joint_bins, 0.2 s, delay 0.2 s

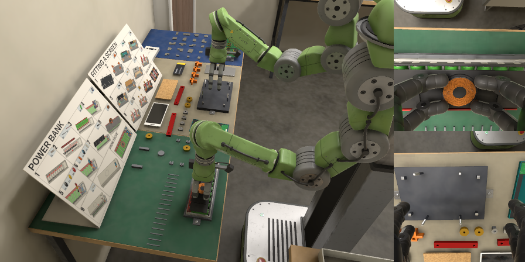R joints 21 -16 63 69 113 156 3, 447 -335 138, 0 0 -100, 0 100 0, 126, tips 18 -74 147, 18 74 147, -18 74 147, -18 -74 147. L joints -5 -13 29 91 127 136 43, 428 174 27, 0 3 -100, 2 100 3, 29, tips 18 25 130, 18 -21 130, -18 -21 130, -18 23 131. Torso joints 757. Base. Camera 359 792 899, 11 -71 -69, -99 -16 1

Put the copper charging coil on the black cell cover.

128 128 128 128 128 128 128 255 128 128 128 128 128 128 128 128 128 128 128 128 128 128 128 128 128 128 128 71 128 128 128 128 127 129 128 127 128 128 129 129 128 128 128 128
